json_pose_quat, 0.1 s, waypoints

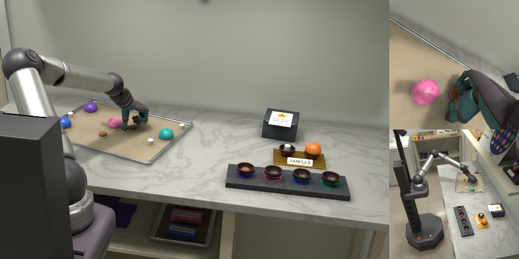R 686 4 7, 0 0 -100, 89 -45 0, 24, tips 17 20 106, 16 74 108, 6 44 74, -10 40 66, -22 39 59. Base. Camera -783 -416 763, 89 12 -45, 15 -99 4
{"arm": {"position": [0.686, 0.004, 0.007], "rotation": [0.000, -0.852, -0.524, 0.002], "gripper": 0.024, "thumb": [0.017, 0.020, 0.106], "index": [0.016, 0.074, 0.108], "middle": [0.006, 0.044, 0.074], "ring": [-0.010, 0.040, 0.066], "little": [-0.022, 0.039, 0.059]}, "base": [0.000, 0.000, 0.000]}

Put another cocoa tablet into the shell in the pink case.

{"arm": {"position": [0.686, 0.004, -0.001], "thumb": [0.016, 0.020, 0.106], "ring": [-0.010, 0.041, 0.066], "little": [-0.021, 0.039, 0.058]}, "base": [0.000, 0.001, 0.001]}
